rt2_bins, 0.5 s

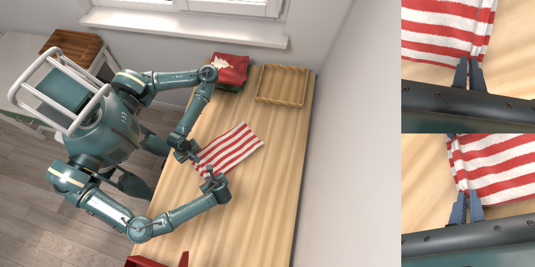R 453 29 22, -47 29 -83, 53 85 0, 8. L 352 92 32, 17 6 -98, -53 -84 -14, 6. Base. Camera 661 -157 1045, -30 33 -89, 90 42 -14

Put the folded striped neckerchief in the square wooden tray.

0 128 128 128 128 128 128 242 128 128 129 122 132 128 206 128 128 128
